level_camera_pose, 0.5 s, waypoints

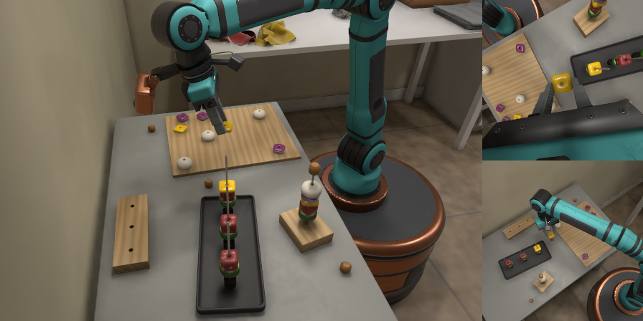R -46 452 694, 31 95 1, 0 1 -100, 35. Camera 660, 0 63 78, 100 0 0
R488613424531595501500501400035

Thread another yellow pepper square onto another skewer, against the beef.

R486604385531595502504500400029
